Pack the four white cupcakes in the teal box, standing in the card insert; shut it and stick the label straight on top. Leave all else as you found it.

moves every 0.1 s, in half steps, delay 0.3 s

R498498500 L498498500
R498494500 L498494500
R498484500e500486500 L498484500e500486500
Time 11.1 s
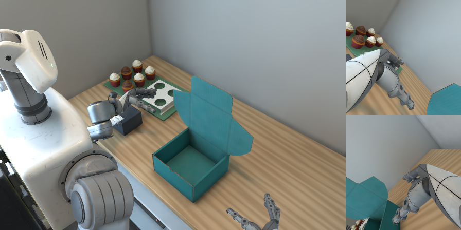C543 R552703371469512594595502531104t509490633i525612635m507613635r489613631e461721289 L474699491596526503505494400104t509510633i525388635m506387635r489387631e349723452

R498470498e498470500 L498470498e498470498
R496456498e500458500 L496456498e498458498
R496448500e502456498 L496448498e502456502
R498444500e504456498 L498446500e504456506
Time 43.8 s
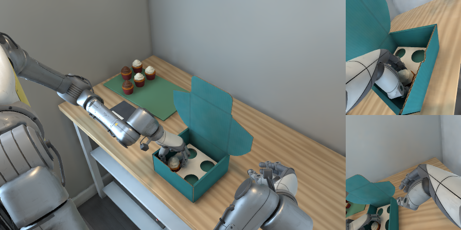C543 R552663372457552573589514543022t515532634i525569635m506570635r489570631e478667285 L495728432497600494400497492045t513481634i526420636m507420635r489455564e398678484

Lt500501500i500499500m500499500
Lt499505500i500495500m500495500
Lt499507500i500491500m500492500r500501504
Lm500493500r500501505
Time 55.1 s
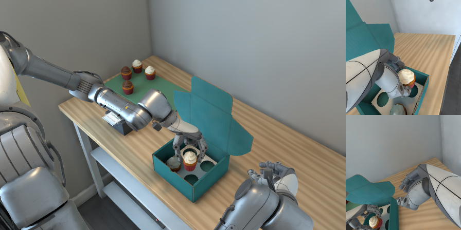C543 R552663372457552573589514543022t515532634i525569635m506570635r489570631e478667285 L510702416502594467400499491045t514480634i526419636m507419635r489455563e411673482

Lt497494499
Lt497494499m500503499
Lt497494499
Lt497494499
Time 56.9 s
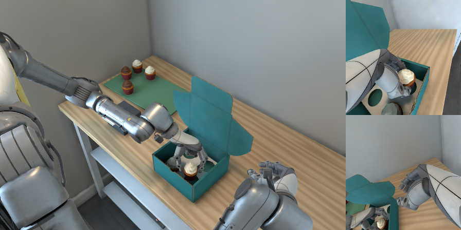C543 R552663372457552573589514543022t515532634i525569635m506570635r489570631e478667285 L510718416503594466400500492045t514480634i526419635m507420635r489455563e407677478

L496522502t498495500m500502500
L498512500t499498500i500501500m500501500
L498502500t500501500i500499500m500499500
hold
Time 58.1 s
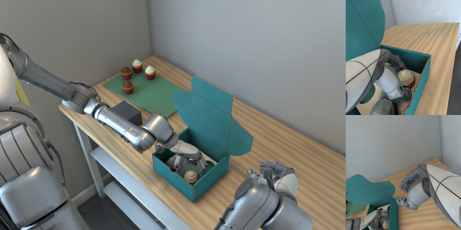C543 R552663372457552573589514543022t515532634i525569635m506570635r489570631e478667285 L510728416503594466400500492057t512486634i526413636m507413635r489456565e405681474

hold
hold
L496486500500498500500e508492505
L496472500502496500500
L496446502506492500500
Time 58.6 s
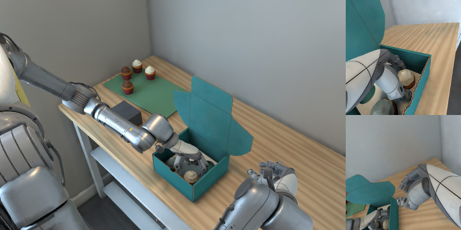C543 R552663372457552573589514543022t515532634i525569635m506570635r489570631e478667285 L510728416503594466400500492064t512489634i525410635m507409635r489456571e405681474

L494426504508488501500t500502500i500498500m500498500
L479410518510482503500t500503500i500497500m500497500
L463410537510478503500i500497500e500488524
L443428560512478505500
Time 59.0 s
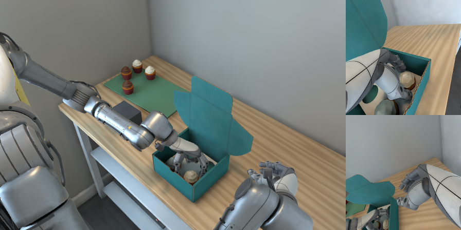C543 R552663372457552573589514543022t515532634i525569635m506570635r489570631e478667285 L510722416504595468401500489064t512489634i525410635m507409635r489456571e406680475

L430454575512480505500
L422472584512482505500
L421480586510482505500e442496548
L423484589510482507500e440492548
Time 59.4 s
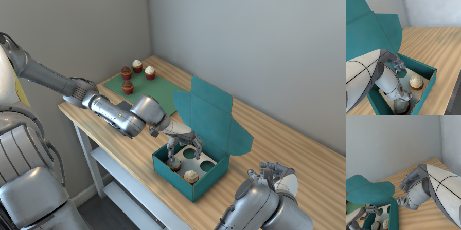C543 R552663372457552573589514543022t515532634i525569635m506570635r489570631e478667285 L503705423507597475403500474069t512492634i525407636m507406635r489456571e404678480

L427486591510482507500e440490546
L431490595510480507500e439486544
L434492599512480507500e441482544
L442494604509482509500e443478542
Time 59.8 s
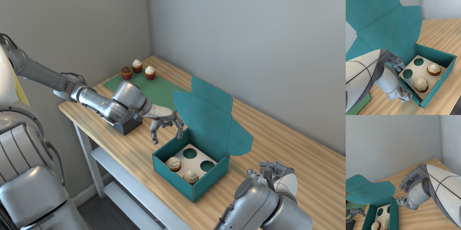C543 R552663372457552573589514543022t515532634i525569635m506570635r489570631e478667285 L488701441507598483408500461069t512492634i525407636m507406635r489456571e391678489

L448498606509482509500e445476542
L452502607509480509500e449472540
L458504609509480509500
L464504612509480509500
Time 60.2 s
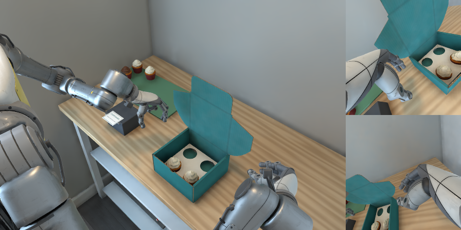C543 R552663372457552573589514543022t515532634i525569635m506570635r489570631e478667285 L475699462504599490414499449069t512492634i525407636m507406635r489456571e378675498

L468506612507482509500
L472508612507482509500e468468530
L476510612507482509500e476468528
L480512613508482507500e482470525
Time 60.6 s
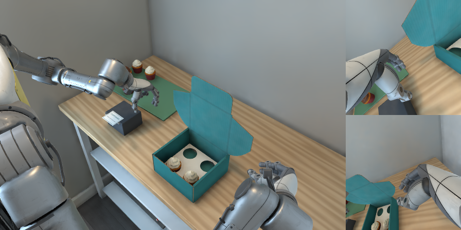C543 R552663372457552573589514543022t515532634i525569635m506570635r489570631e478667285 L466700485499600496422497437069t512492634i525407636m507406635r489456571e367669506

L480512613507482509500e486472521
L478510613507482509500e493474519
L478510613507482509500e497476518
L478512613510480507500e501478516
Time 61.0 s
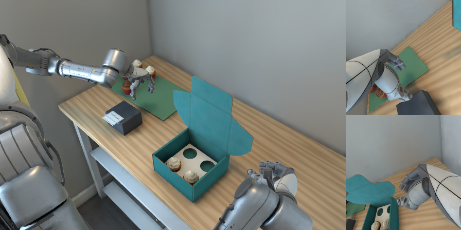C543 R552663372457552573589514543022t515532634i525569635m506570635r489570631e478667285 L461702506494600500430496429069t512492634i525407636m507406635r489456571e361662511

L480510613510480507500
L480510613507482509500
L480512611507482509500
L480512613508482507500
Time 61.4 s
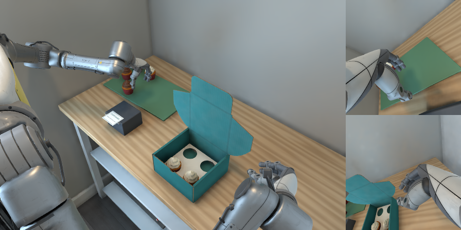C543 R552663372457552573589514543022t515532634i525569635m506570635r489570631e478667285 L456705533486599504442495419069t512492634i525407636m507406635r489456571e359657515

L480512613508482507500
L480510611509482509500e537482511
L482510611509482509500
L482510611509484509500
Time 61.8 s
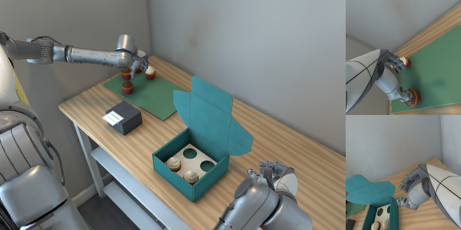C543 R552663372457552573589514543022t515532634i525569635m506570635r489570631e478667285 L452708557480598505454495411069t512492634i525407635m507406635r489456571e362654518

L482512607508484507500
L483510595508486507500
L486506579508488507500
L490504557508490505500
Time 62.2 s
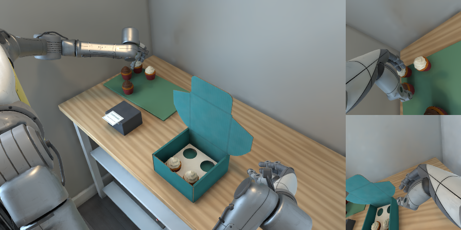C543 R552663372457552573589514543022t515532634i525569635m506570635r489570631e478667285 L448710581472596507466497406069t512492634i525407635m507406635r489456571e371650520

L493502536506494502500
L497500516
hold
hold
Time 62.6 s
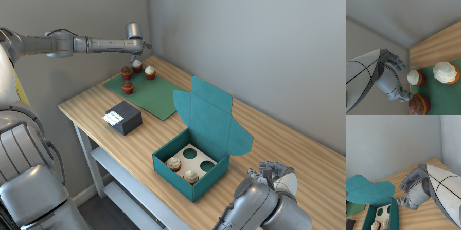C543 R552663372457553573589514543022t515532634i525569635m506570635r489570631e478667285 L444712599467594507476499403069t512492634i525407635m507406635r489456571e383648519

hold
hold
hold
hold
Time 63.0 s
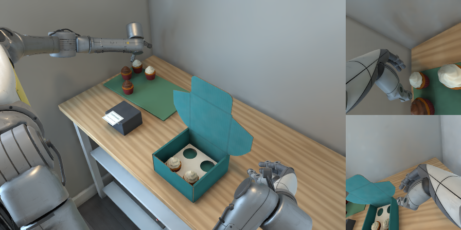C543 R552662372457552573589514543022t515532634i525569635m506570635r489570631e478667285 L444712601467594508477500403069t512492634i525407635m507406635r489456571e385648519

L498498496
hold
L498498498
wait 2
L498508498
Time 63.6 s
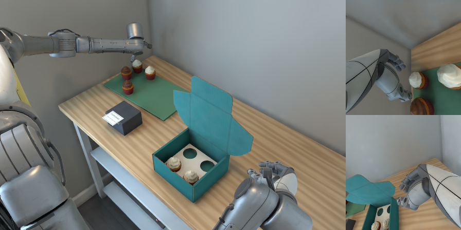C543 R552662372457552573589514543022t515532634i525569635m506570635r489570631e478667285 L444712601467594508476500403069t512492634i525407635m507406635r489456571e385648519

L498520498
L498536498
L498548498
L498548496
L498538496
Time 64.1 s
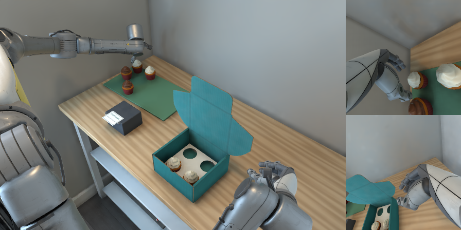C543 R552663372457552573589514543022t515532634i525569635m506570635r489570631e478667285 L444715601467594508476500403069t512492634i525407635m507406635r489456571e386649518

L498526498
L498520498
hold
L496502498
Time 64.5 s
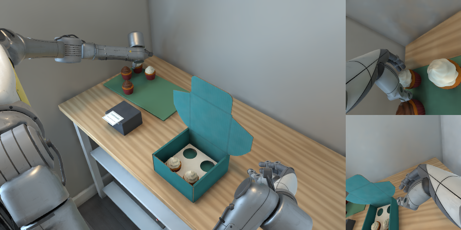C543 R552663372457552573589514543022t515532634i525569635m506570635r489570631e478667285 L444724601467594508477500403069t512492634i525407635m507406635r489456571e391652514

hold
Lt500499500i500501500m500502500
Lt501495500i500505500m500505500
Lt501492500i500508500m500508500
Lt502490500i500510500m500510500
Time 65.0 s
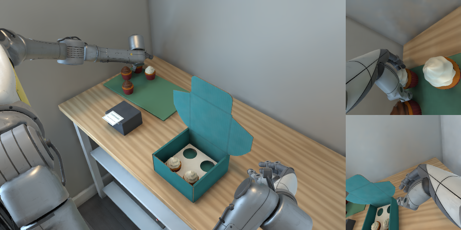C543 R552663372457552573589514543022t515532634i525569635m506570635r489570631e478667285 L444727601467594508476500403069t512492634i525407635m507406635r489456571e393653513

Lt502490500i500510500m500507500
Lt500502500i500505500m500501500
Lt500497499i500500499m500501499
Lt500494499i500500499m500502499r500500497
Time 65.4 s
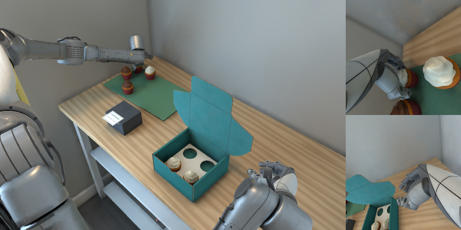C543 R552663372457552573589514543022t515532634i525569635m506570635r489570631e478667285 L444727601467594508476500403054t513485634i525414636m507414636r489456571e393653513

Lt500493499
Lt500494500i500503500m500504500r500500497
Lt500495500r500500497
Lt500495500i499504500r500500497
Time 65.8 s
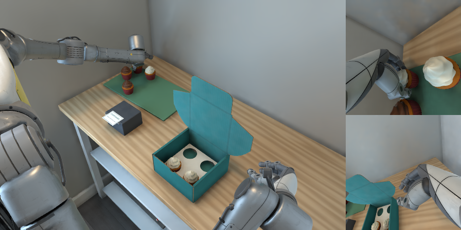C543 R552663372457552573589514543022t515532634i525569635m506570635r489570631e478667285 L444727601467594508476500403052t513484634i526416635m507416635r489456570e393653513

Lr500499497
hold
hold
hold
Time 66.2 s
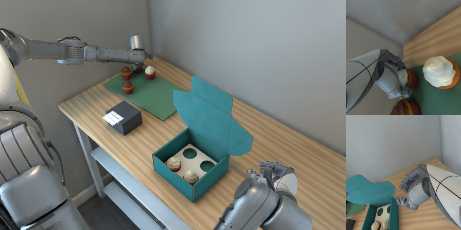C543 R552663372457552573589514543022t515532634i525569635m506570635r489570631e478667285 L444727601467594508476500403050t513483634i526417635m507417636r489456566e393653513

L496498498
Lt500494499i500503500m500504499
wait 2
L496486496500502500500
L498472494500504500500
L499452488500510500500t500494500r500499499e454482525
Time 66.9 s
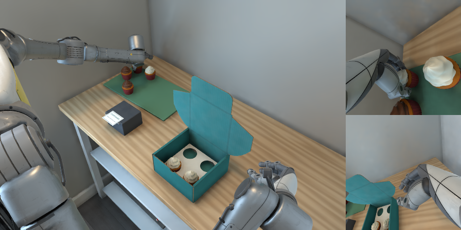C543 R552663372457552573589514543022t515532634i525569635m506570635r489570631e478667285 L444727601467594508476500403048t513482634i525418635m507418635r489455564e393653513

L500434474500518500500t500495500
L504432444498524500500t500495500
L510440417498526500500t499495499
L514460399498526500500t499495499
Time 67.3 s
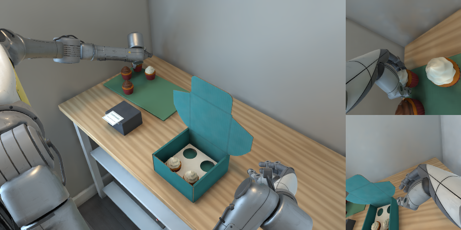C543 R552663372457552573589514543022t515532634i525569635m506570635r489570631e478667285 L445722600467594510473500404047t513482634i525418635m507418635r489455564e387651516

L516476389498524500500t499495499
L518486387498522500500t499495500e464506497
L518486387498522500500t499495500e472506496
L518486387498524500500t499494499i500503499m500504499e480508495
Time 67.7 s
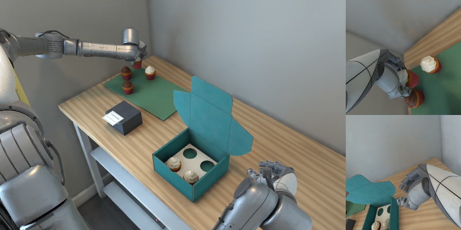C543 R552662372457552573589514543022t515532634i525569635m506570635r489570631e478667285 L447711585469594516456501410047t513481634i525419635m507418635r489454563e369649520

L519488385498524500500t499494499e488512493
L519488385498522502500t499494499i500503500e496512494
L519488385498522502500t499494499e503514492
L518486387498522500500t499494499e507516490
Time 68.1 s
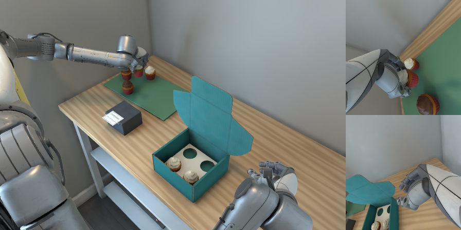C543 R552663372457552573589514543022t515532634i525569635m506570635r489570631e478667285 L451708562473594521441501419046t513481634i525419635m507419635r489454563e361651519

L518488387498524500500t499494500e511518489
L516488387498524502500t499494500e517520487
L517488385498524502500t499494499e523520486
L518486387498522500500t499494499e529522484
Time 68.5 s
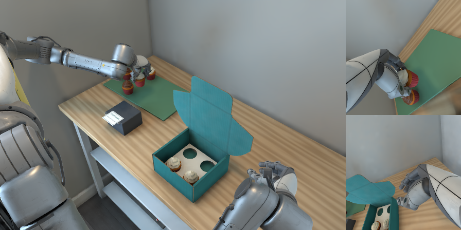C543 R552663372457552573589514543022t515532634i525569635m506570635r489570631e478667285 L455705538476594525429501430046t513481634i526419635m507419635r489454563e360654517

L518486387498522500500t499494499e535524483
L518488387498524500500t499494499e540524481
L520488389500524500500t499495499e546524479
L524488391500524500500t498495499e554524476
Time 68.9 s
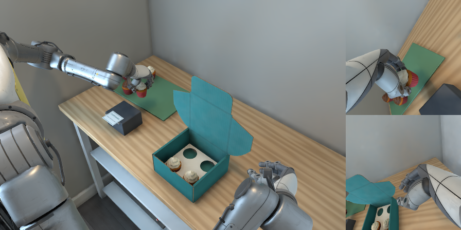C543 R552663372457552573589514543022t515532634i525569635m506570635r489570631e478667285 L460703515481594529418501443045t513481634i526419635m507419635r489454563e364658515

L530490392498524502500t498495499e560524472
L538490397498524502500t498494500e566520469
L546494399500526500500t498494500e573516467
L555496406500526500500t498494499e577512468
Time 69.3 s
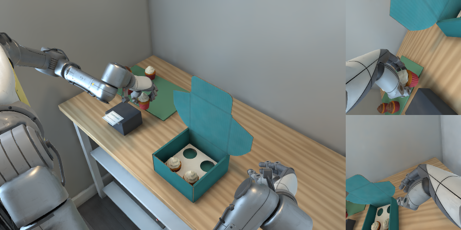C543 R552663372457552573589514543022t515532634i525569635m506570635r489570631e478667285 L465700492486594532409501458045t513481634i526420635m507419635r489454563e373663510

L565498413498526500500t498494499e577506466
L574500419498528500500t498494499e577498466
L580504426498528500500t498495499e577494466
L585506436498526498500t498495499e575490467
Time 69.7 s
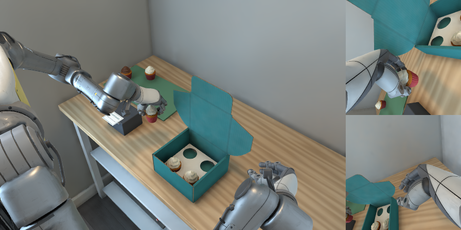C543 R552663372457552573589514543022t515532634i525569635m506570635r489570631e478667285 L475699471491594534403500475045t513481634i526420635m507419635r489454563e388667503

L586506444498524498500t498495499e570484469
L581506458498522498500t498494499
L572506469498518498500t498494499
L550504482498512498500t498494499
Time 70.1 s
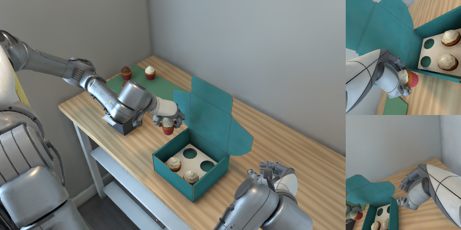C543 R552663372457552573589514543022t515532634i525569635m506570635r489570631e478667285 L492700455497594535400499494045t513481634i526420635m507419635r489454563e404666496

L529502490498508498500t498495499
L512500499t498495499
Lt498495499
Lt498494499
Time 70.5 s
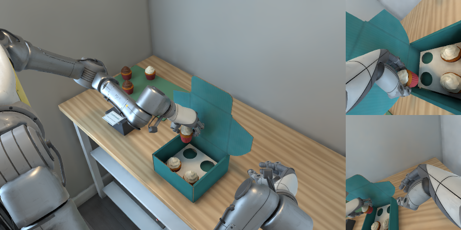C543 R552663372457552573589514543022t515532634i525569635m506570635r489570631e478667285 L508702447502594535400499507045t513481634i526420635m507419635r489454563e416663490

Lt498494500
Lt497495500
Lt497495499
L496498502t497494499
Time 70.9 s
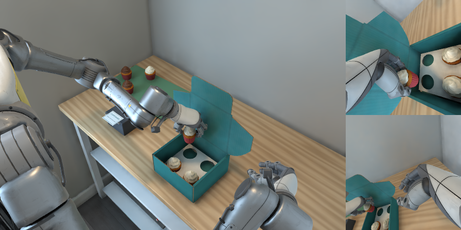C543 R552663372457552573589514543022t515532634i525569635m506570635r489570631e478667285 L510702447503594534400500509045t513481634i526420635m507419635r489454563e416663490

L496498504t497494499
Lt497494499
Lt497494499
Lt497494499
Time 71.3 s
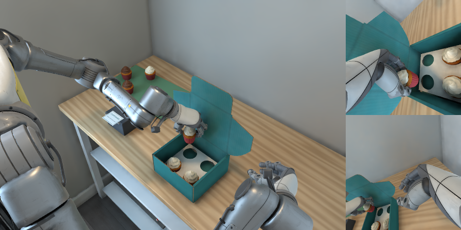C543 R552663372457552573589514543022t515532634i525569635m506570635r489570631e478667285 L510702447503594534400500509045t513481634i525420635m507419635r489454563e416663490

Lt497495499
L498504500t497495499
L498516500t497494499
L496534500t497494499m499503500
L496556500t497494499
L496570502t497494499e489520485
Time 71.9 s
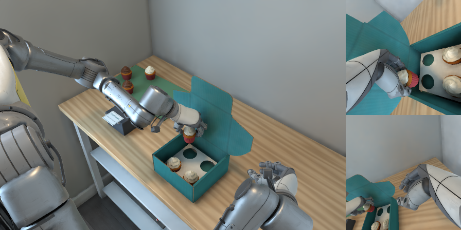C543 R552663372457552573589514543022t515532634i525569635m506570635r489570631e478667285 L510703447503594534400500509045t513481634i525420635m507419635r489454563e416663490

L496576502t497494499e489520485
L498566502t497494499
L498550500t497495499m500503499
L496536500t497495499
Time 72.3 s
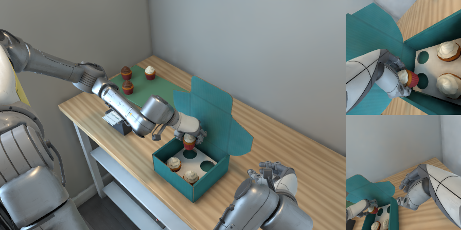C543 R552663372457552573589514543022t515532634i525569635m506570635r489570631e478667285 L510714447503594534400500509045t513481634i525420635m507419635r489454563e414667487

L496526500t497494499
L498516502t499497500i500501500m500501500
Lt500499500i500499500m500500501
Lt500501500m500499500
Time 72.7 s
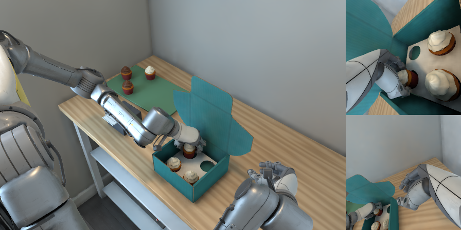C543 R552663372457552573589514543022t515532634i525569635m506570635r489570631e478667285 L510726447503594534400500509045t513481634i525420635m507420635r489454563e412670484

L496498500i500499500
Lt500501500i500499500m500499499
Lt500501500i500498500m500498500
Lt499505500i500495500m500495500
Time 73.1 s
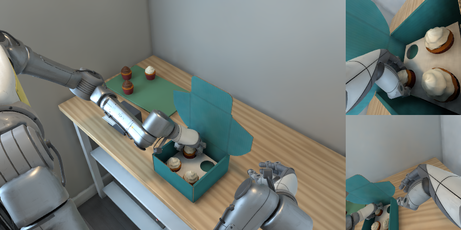C543 R552663372457552573589514543022t515532634i525569635m506570635r489570631e478667285 L510728447503594534400500509047t513482634i526419636m507419636r489454563e411671484

Lt499507500i500492500m500492500r500501504
Lr500501505
Lt500502500r500501505
Lr500501504
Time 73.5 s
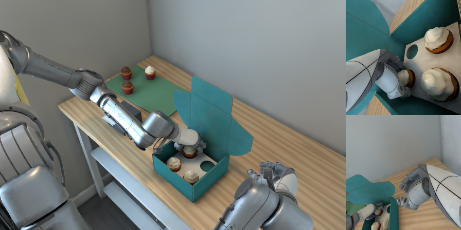C543 R552663372457552573589514543022t515532634i525569635m506570635r489570631e478667285 L510728447503594534400500509052t513484634i526416636m507416635r489454563e411671484

Lr500501503
hold
hold
L496486500498498500500
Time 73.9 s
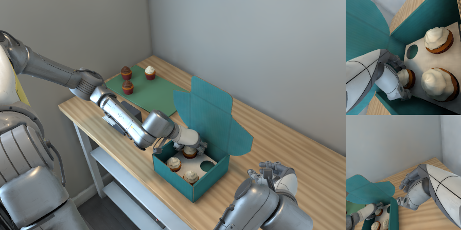C543 R552663372457552573589514543022t515532634i525569635m506570635r489570631e478667285 L510728447503594534400500509063t512489634i526410636m507409635r489456569e411671484

L494472500498494500500
L492448497494490500500
L486430495492486499500t500502500i500498500m500498500e509488509
L470412502490480499500t500503500i500497500m500497500e501488516
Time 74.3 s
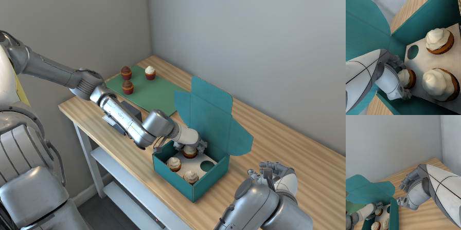C543 R552663372457552573589514543022t515532634i525569635m506570635r489570631e478667285 L510727447503594534400500509063t512489634i526410636m507409635r489457571e411671484

L449408510488474499500e484496521
L426424527486472499500e460506527
L409446539486474499500
L400462551488474499500
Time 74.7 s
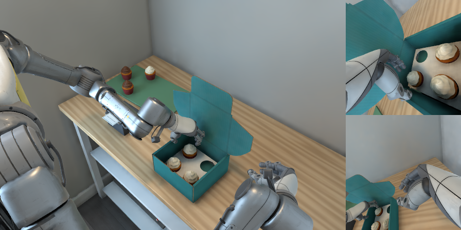C543 R552663372457552573589514543022t515532634i525569635m506570635r489570631e478667285 L505711447500596527400501496067t512490634i526407636m507407635r489457571e411670486

L402474557488474499500
L410484572488474497500e409506537
L423490589488472495500e405496541
L438496602490472495500e407490537
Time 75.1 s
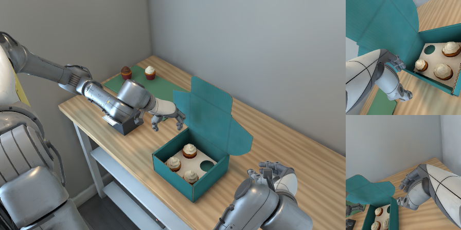C543 R552663372457552573589514543022t515532634i525569635m506570635r489570631e478667285 L487701454498599517403502477069t512491634i526407636m507407635r489457571e398672493

L450502607490474493500e411486533
L462506609491474491500e420482530
L471508614491474491500
L479510615491476491500
